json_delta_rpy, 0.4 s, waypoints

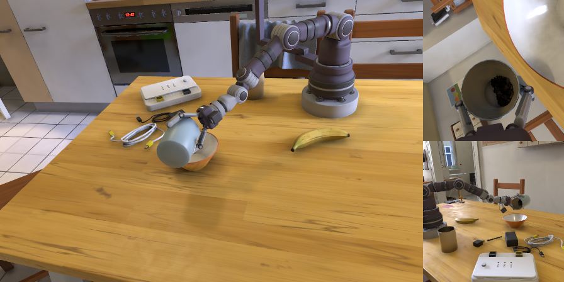R 537 23 132, 97 9 -23, -24 26 -94, 75. Camera 754 603 553, -37 -72 -58, -84 53 -11

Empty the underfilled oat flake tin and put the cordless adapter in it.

{"arm": {"position": {"x": -6.1, "y": -10.0, "z": 13.7}, "rotation": {"roll": 17.5, "pitch": -3.2, "yaw": -2.1}, "grip": 0.65}}
